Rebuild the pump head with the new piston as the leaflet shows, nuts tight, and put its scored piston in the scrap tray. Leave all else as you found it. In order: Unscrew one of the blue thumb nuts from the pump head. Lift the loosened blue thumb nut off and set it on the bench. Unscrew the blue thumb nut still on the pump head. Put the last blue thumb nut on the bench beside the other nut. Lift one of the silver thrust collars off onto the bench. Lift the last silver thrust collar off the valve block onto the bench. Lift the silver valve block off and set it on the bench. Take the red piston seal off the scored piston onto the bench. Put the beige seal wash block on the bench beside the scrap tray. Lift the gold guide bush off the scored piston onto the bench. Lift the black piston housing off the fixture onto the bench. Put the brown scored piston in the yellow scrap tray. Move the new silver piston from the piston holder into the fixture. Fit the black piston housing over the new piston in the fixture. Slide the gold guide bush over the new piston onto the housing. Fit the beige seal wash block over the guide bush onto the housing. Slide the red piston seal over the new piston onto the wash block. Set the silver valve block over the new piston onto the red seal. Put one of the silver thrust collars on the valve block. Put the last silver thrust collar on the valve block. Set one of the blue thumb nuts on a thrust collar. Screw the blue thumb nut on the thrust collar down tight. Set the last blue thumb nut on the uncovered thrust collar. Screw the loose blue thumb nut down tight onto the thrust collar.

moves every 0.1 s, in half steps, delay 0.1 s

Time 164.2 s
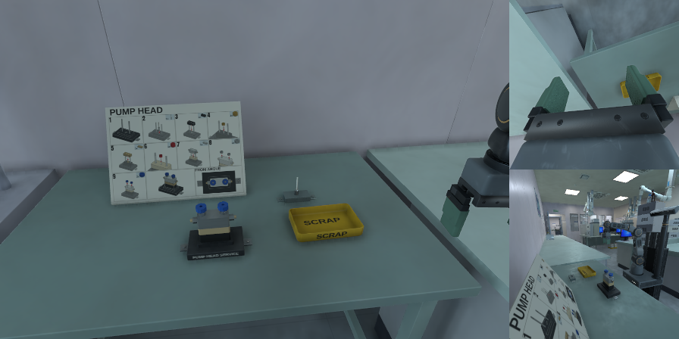C529 R590578339500600499400500505094e567548260

hold
R500496500
R500488500e500488500
R500476500e500474500
R500464500e500462500
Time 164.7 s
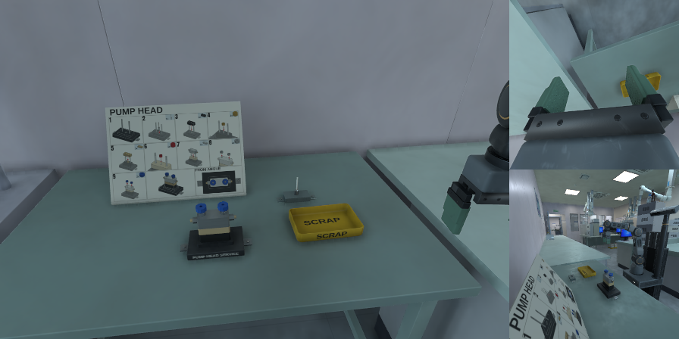C529 R590575339500600499400500505094e567546260

R500456500e500458500
R500448500e500458502
R500452500e500460502
R500458500e500460500
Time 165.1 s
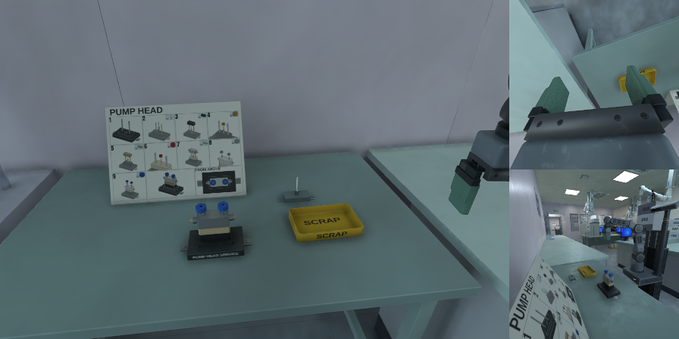C529 R590564339500600499400500505094e567537261

R500460500e500460500
R500458500e500460500
R500460500e500460500
R500460500e500460500
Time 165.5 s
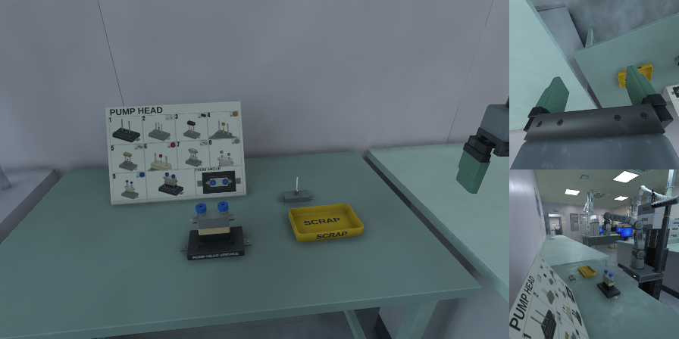C529 R590555339500600499400500505094e567528261

R500462500e500460500
R500462500e500460500
R500462500e500460500
R500462500e500460500
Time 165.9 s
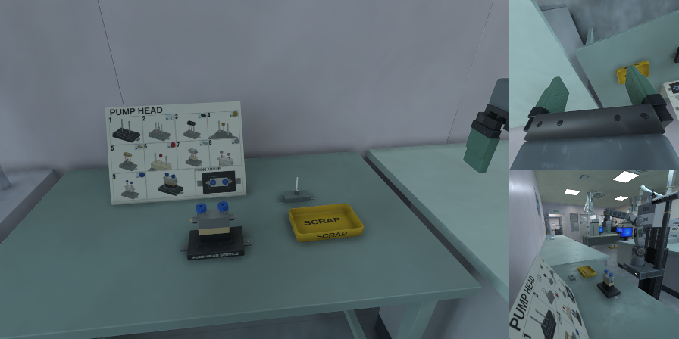C529 R590547339500600499400500505094e567520261

R500460500e500460500
R500458500e500460500
R500460500e500460500
R500464500e500460500
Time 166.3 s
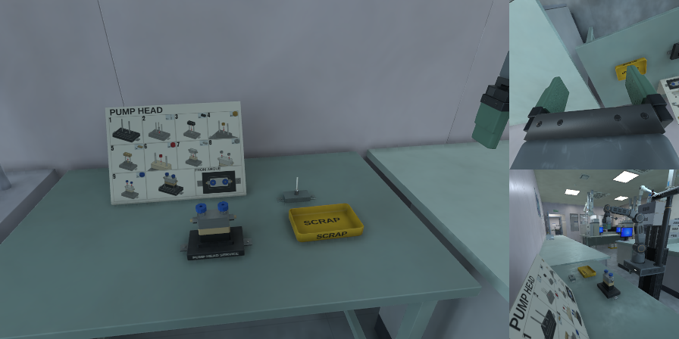C529 R590538339500600499400500505094e567511261

R500470500e500460498
R500480500e498468496
hold
hold
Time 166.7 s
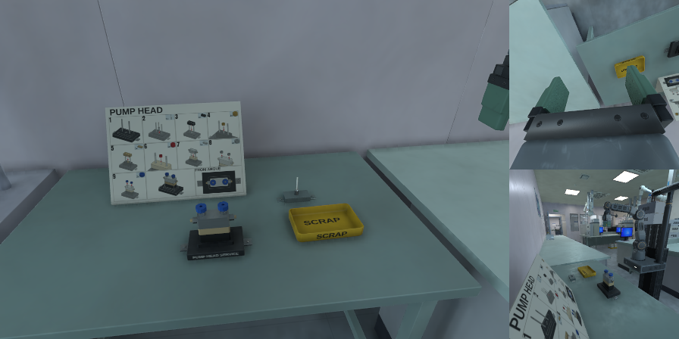C529 R590534339500600499400500505094e567504260

hold
hold
hold
B502500501
B511500504
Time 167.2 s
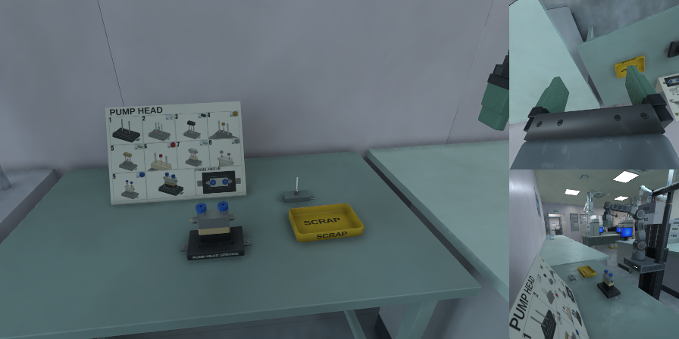C529 R590534339500600499400500505094e567505261

B525500510
B540501516
B551501520
B556501521
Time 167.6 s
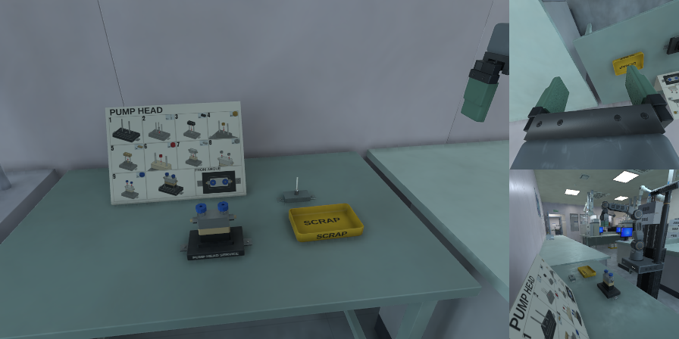C529 R587534353500600500400500502094e567505276

B555501520
B549501519
B539501514
B525500509
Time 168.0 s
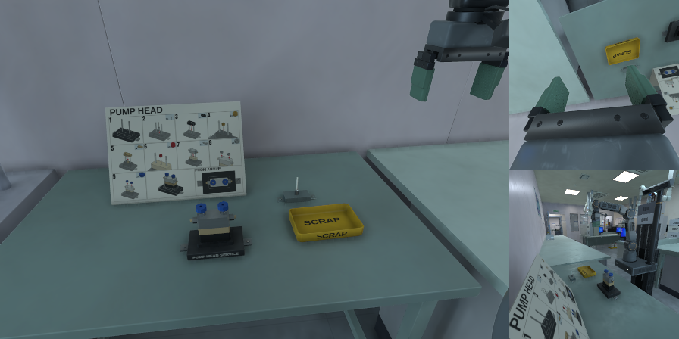C529 R580534377500600499400500496094e565505298

B510500503
hold
hold
hold
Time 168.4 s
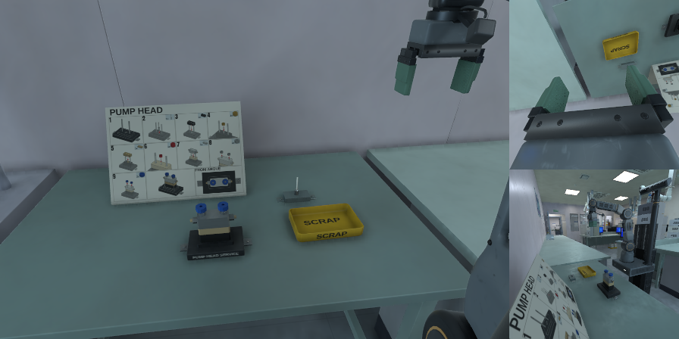C529 R579534381500600499400500495094e565505300

hold
hold
E499503
E496516
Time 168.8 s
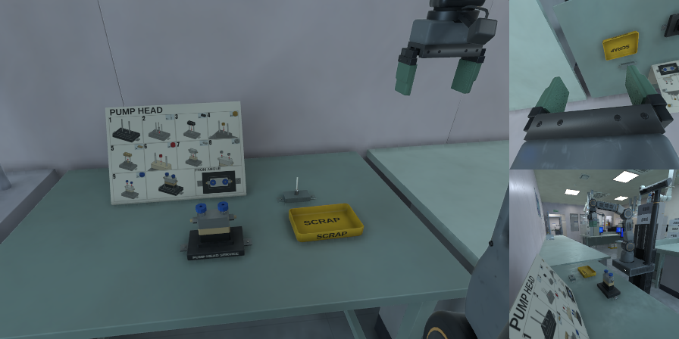C529 R579534381500600499400500495094e565505300

E492535
E490544
E492535
hold
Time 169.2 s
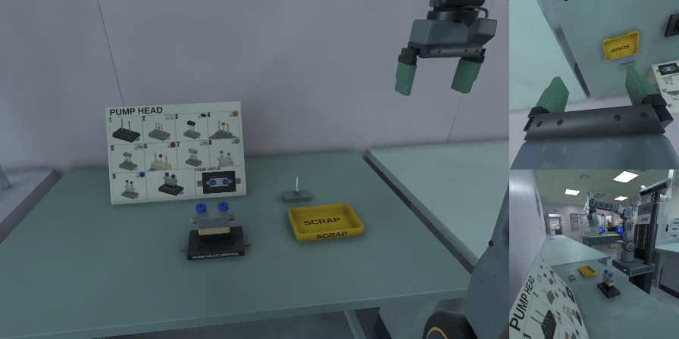C529 R579534381500600499400500495094e565505300

hold
hold
hold
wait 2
R471500502500498500460
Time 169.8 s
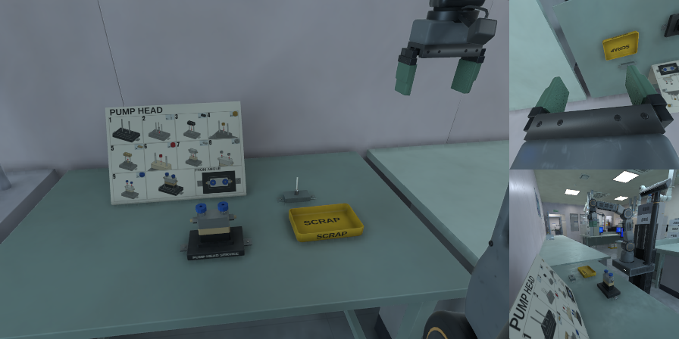C529 R579534381500600499400500495094e565505300

R441498507502498500460
R414500511502498500460
R400504514500496500500
R391508515
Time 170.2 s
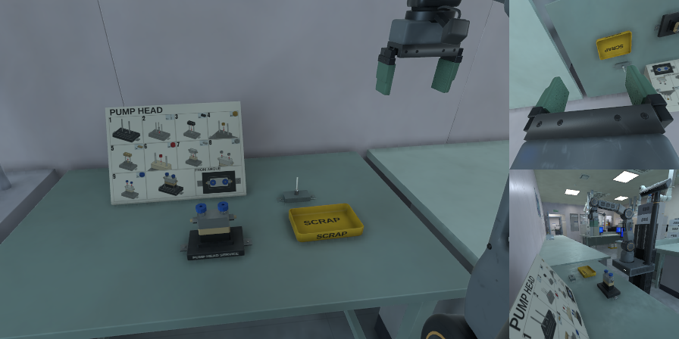C529 R565534383501600500400501493090e563505301

R392510513500498502465
R394514513500498502500
R393518515500496502500
R391520515
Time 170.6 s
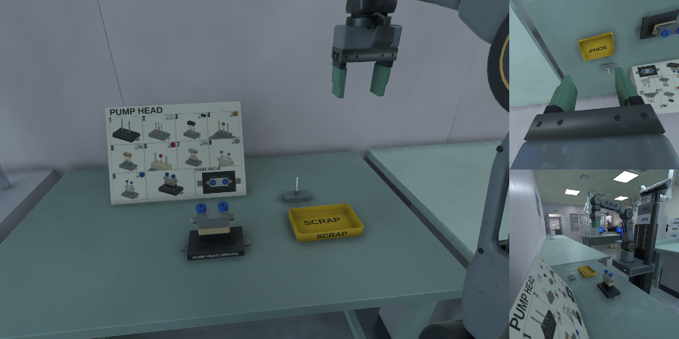C529 R542536386501600500400501491054e559506306

R392522513500496502500
R394526513
R395532515500498502500
R397536515500496502500
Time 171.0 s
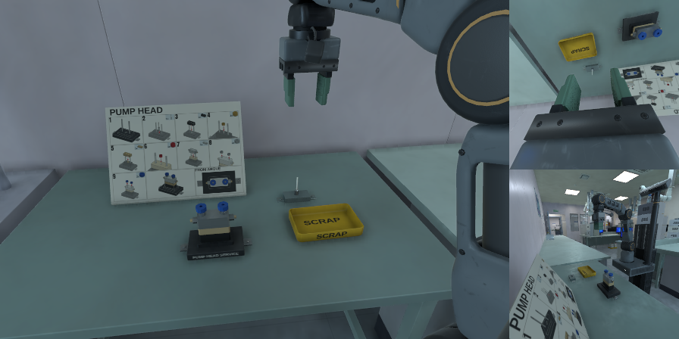C529 R518541388501600500401500489050e551509313

R400542514
R404550512502498500500
R408556513502498500500
R414566511500496502500
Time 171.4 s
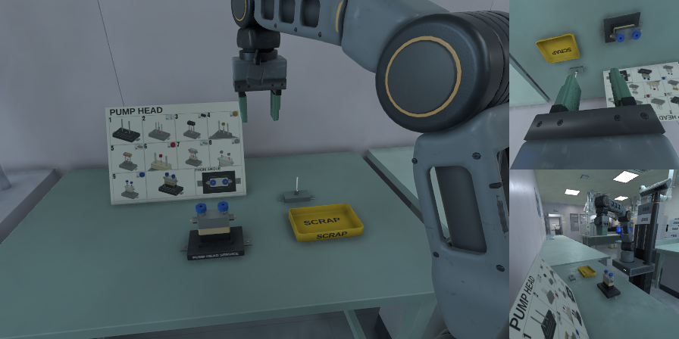C529 R497551391501600500401501487050e541514321

R422578512500496502500
R438588510
R455592506500498500500
R475580503500496500500
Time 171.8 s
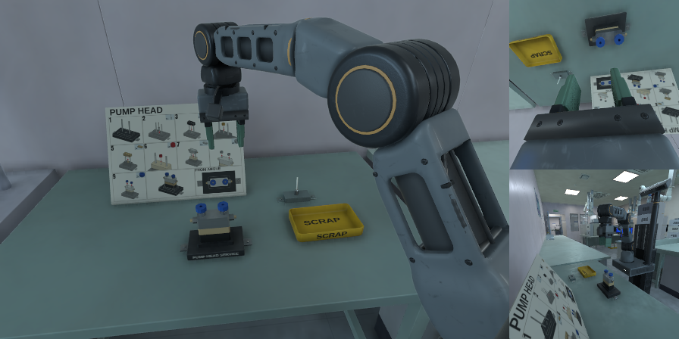C529 R482568393500600500401500485050e533520326

R490558503
R498528502
R500510500
hold
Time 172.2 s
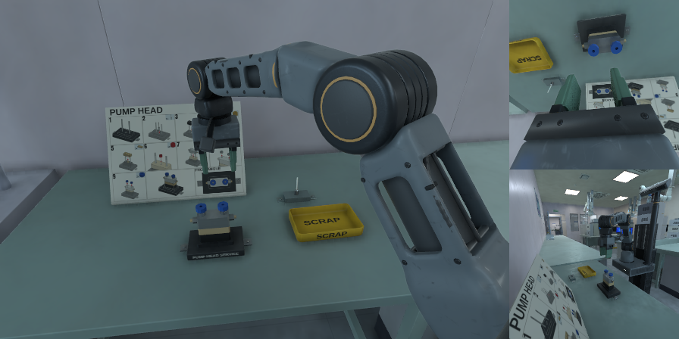C529 R479579393500600500401500483050e532521327

hold
hold
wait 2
R500510500500540502489
R500522498500582502500
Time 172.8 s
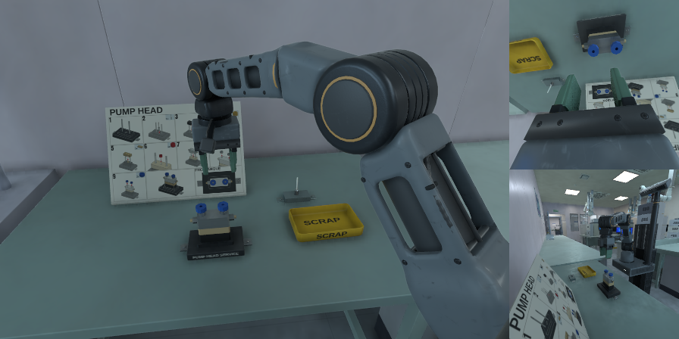C529 R479579393500600500401500486050e532521327

R500528498500600500500
R500526498500600500500
R500528496500602500500
R502528496498602500500
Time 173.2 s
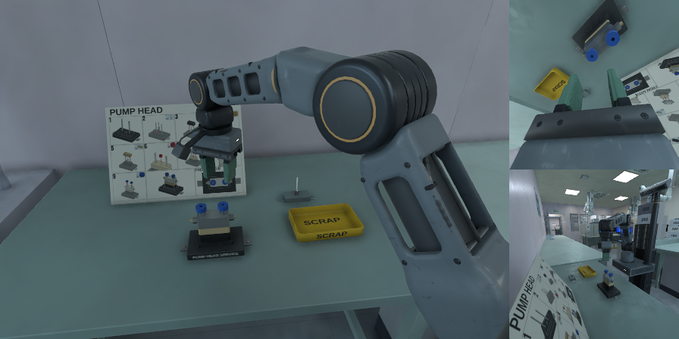C529 R480585393500600500417500556039e532521327

R502526498498600502500
R500526498500600502500
R500526498500600500500
R500526498500600500500
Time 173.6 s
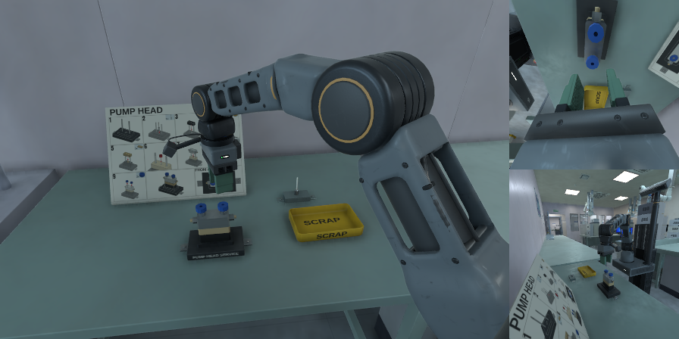C529 R480591392500600500479500598039e532521328

R500526498500600500500
R500526496500594500500
R500516498500560500500
R502506500500522500500
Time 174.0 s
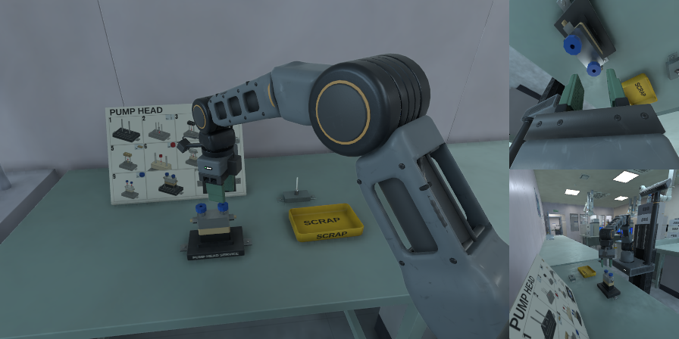C529 R480597392500600500546500589039e531522328

R502500500
hold
hold
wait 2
R500516500500500500493
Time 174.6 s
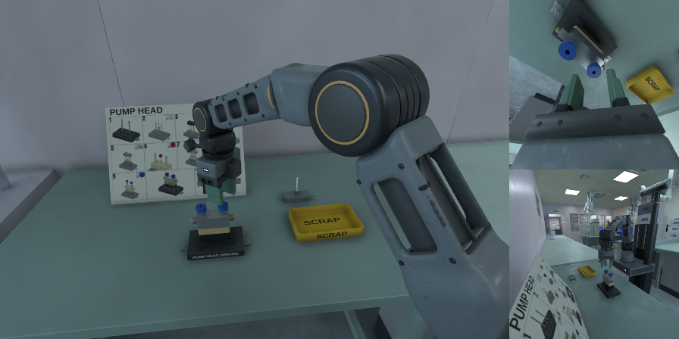C529 R480597392500600500550500587039e531522328

R500534500
R498540500
R498534500
R500518500
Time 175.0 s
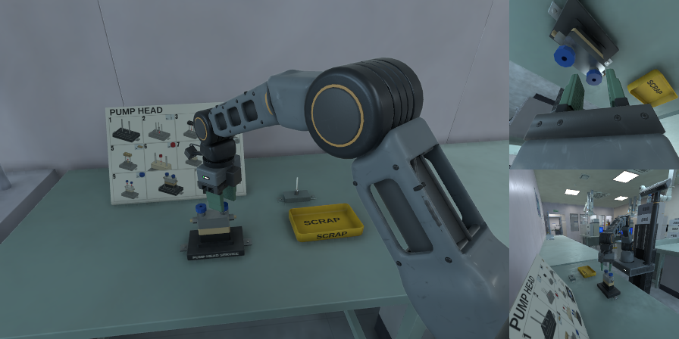C529 R480603392500600500550500587032e530524330

R500506500
hold
R500500500500500500468
hold
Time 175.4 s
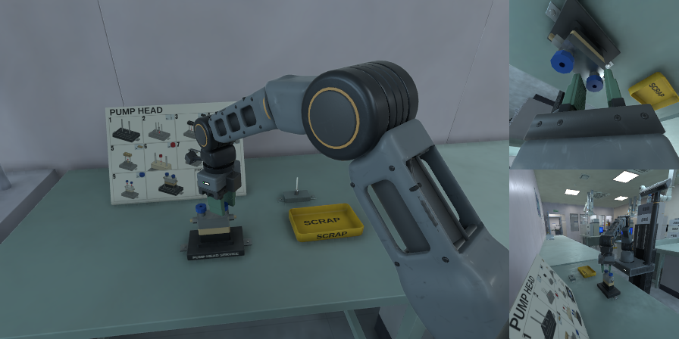C529 R480605392500600500550500587028e530524330

hold
hold
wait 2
R500500498500454500500
R500500498500410500500
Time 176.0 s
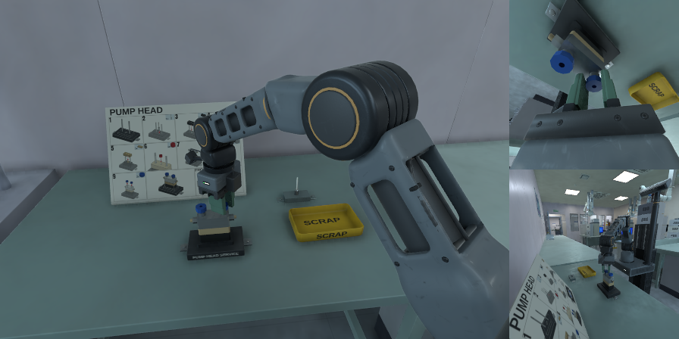C529 R480605392500600500546500589024e530524330

R500500500500392500500
R500500500500392500500
R500500500500390500500
R500500500502390500500
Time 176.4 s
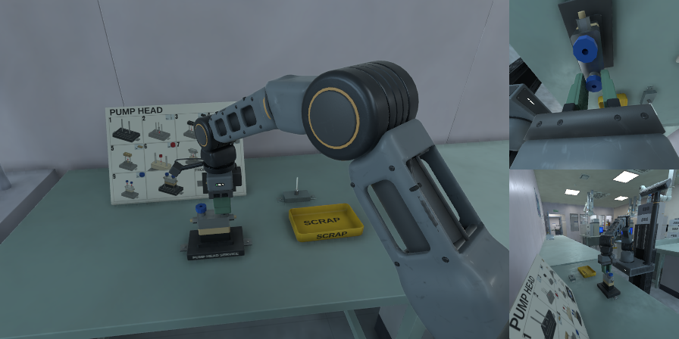C529 R480605392500600500469500595024e530524330

R500500500502390500500
R500500500502390500500
R500500502502392500500
R500500502502390500500
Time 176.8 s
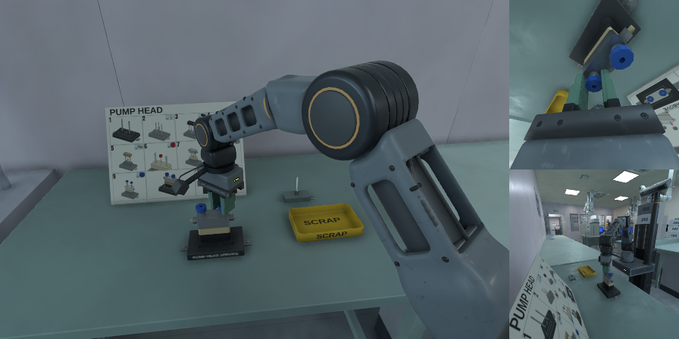C529 R480605391500600499409500542024e530524330

R500500502502390500500
R500500502502390500500
R500500502502392500500
R498500502502392500500
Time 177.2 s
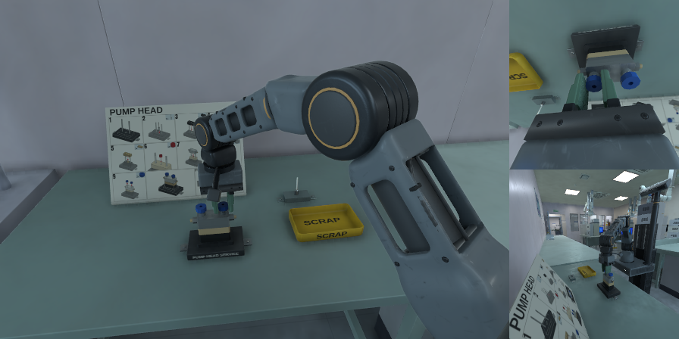C529 R480605391500600499407500462024e530524330

R498500502502390500500
R498500502502390502500
R498500502502392502500
R498500502502390502500
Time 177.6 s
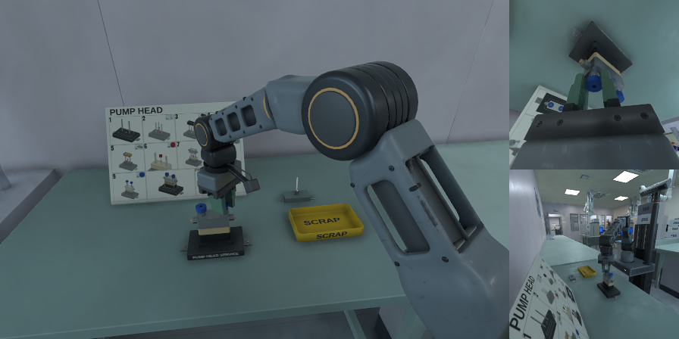C529 R480605391501600499464499407024e530524330

R498500500502390502500
R498500500502392502500
R498500500502392502500
R498500500502390502500
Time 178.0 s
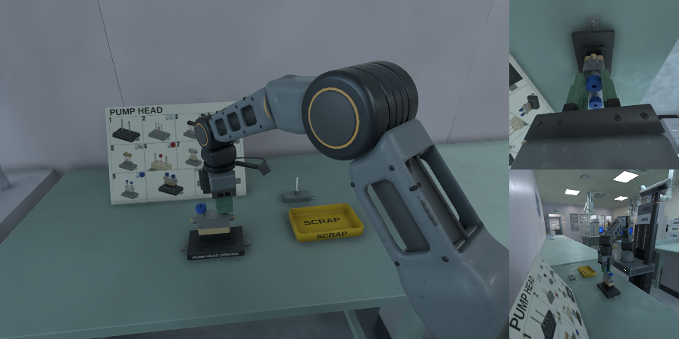C529 R480605392501600499543499410024e530524330

R498500500502390502500
R498500500502390502500
R498500498502390502500
R498500498502392502500
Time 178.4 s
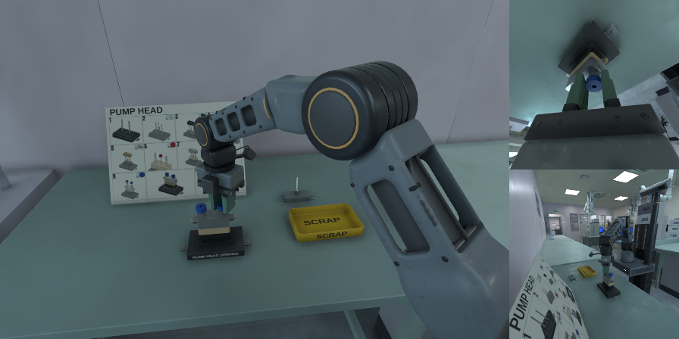C529 R480605392501600500595499470024e530524330

R498500498502392502500
R498500498500398500500
R500500498500436500500
R500500498500476500500
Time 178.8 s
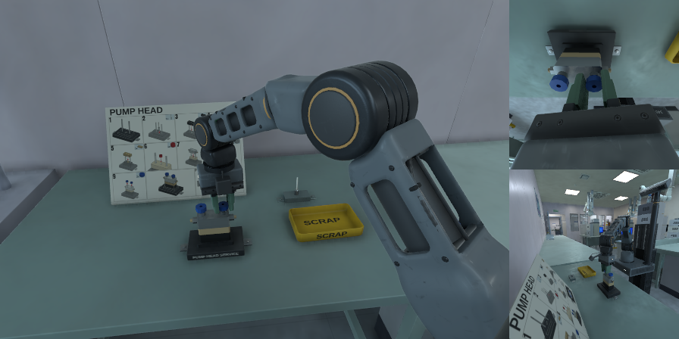C529 R480605392500600500590500543024e530524330

hold
hold
R500500498500500500510
R500500498500500500506
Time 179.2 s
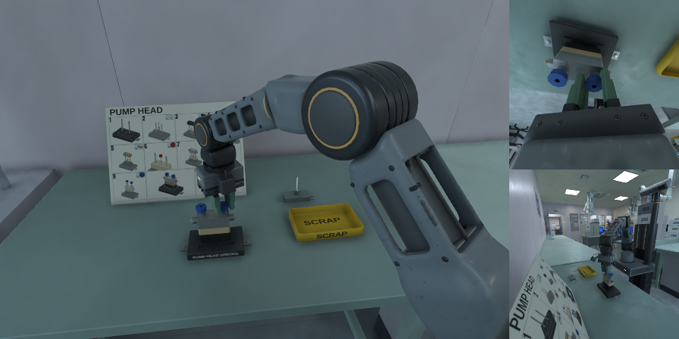C529 R480605392500600500588500548024e530524330

hold
hold
R500498500500510500500
R500500500500546502500
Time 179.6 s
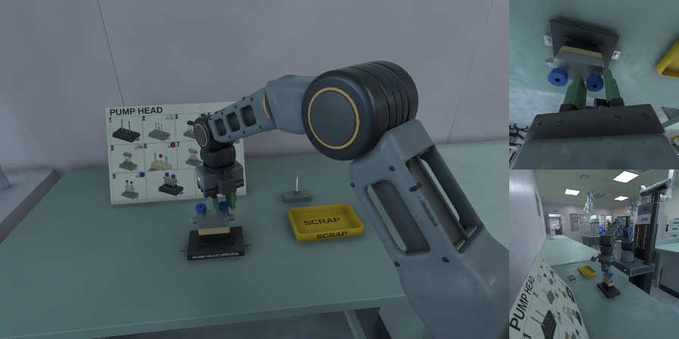C529 R480605391500600500589500546030e530524330

R500500500500586502500
R502500500500604500500
R500500500500608500500
R500500500500608500500
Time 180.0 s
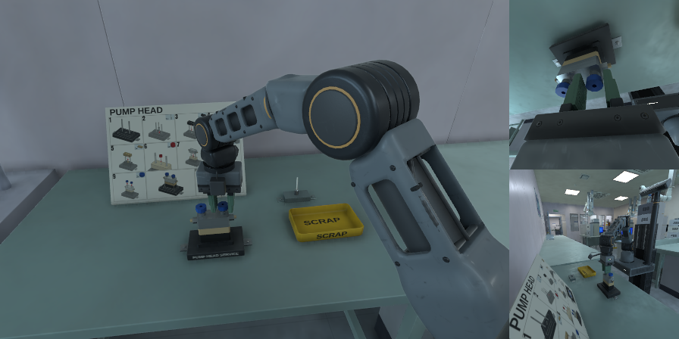C529 R480605391500600500597500476030e530524330

R500500500498608500500
R500500500498608500500
R500500500500606500500
R500498500500606500500
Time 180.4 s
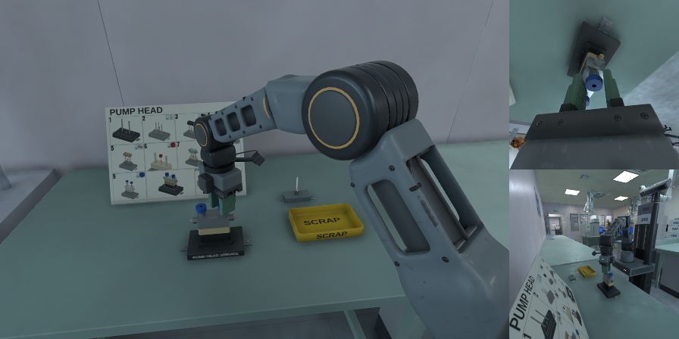C529 R480605391500600500550500414030e530524330

R500498500500608502500
R500500500500610502500
R502500500498608500500
R500500500498608500500
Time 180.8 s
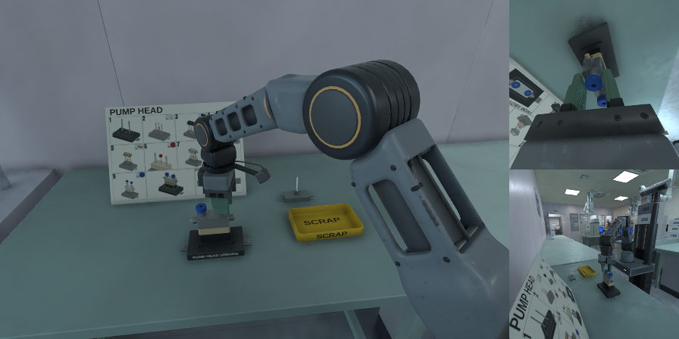C529 R480605391500600500473500404030e530524330

R500500500500608500500
R500500500500608500500
R500500500500608500500
R500500500500608502500
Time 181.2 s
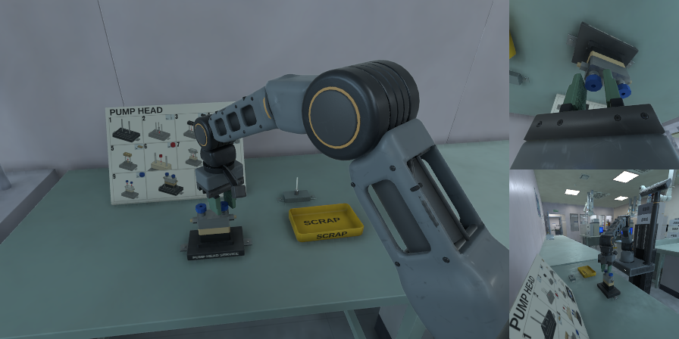C529 R480605392500600500411500454030e530524330

R500500500500608502500
R502500500498608500500
R500500500498608500500
R500500500500608500500
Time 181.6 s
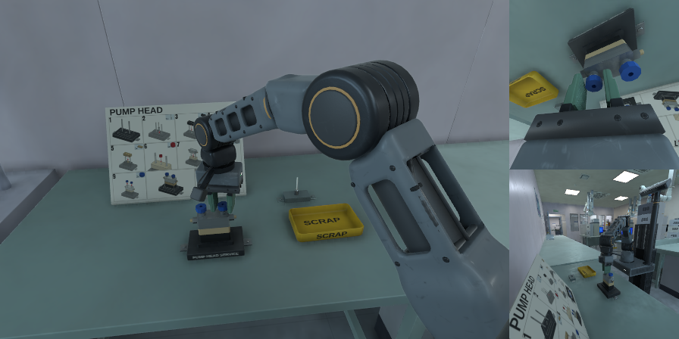C529 R480605392500600500405500532030e530524330

R500500500500608500500
R500500500500608502500
R500500500500608502500
R502500500500608500500
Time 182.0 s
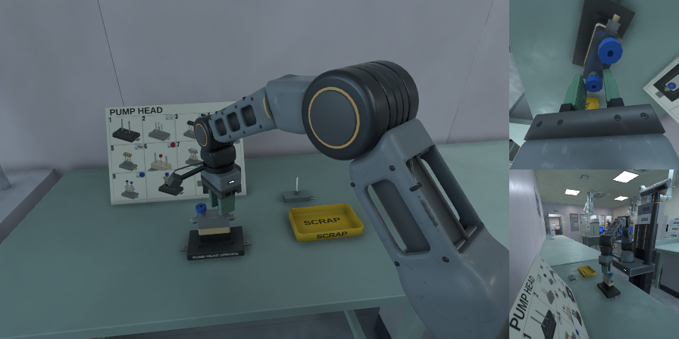C529 R480605391500600500458500591030e530524330

R500500500500608500500
R500500500500608500500
R500498500498600502500
R500500500500562502500
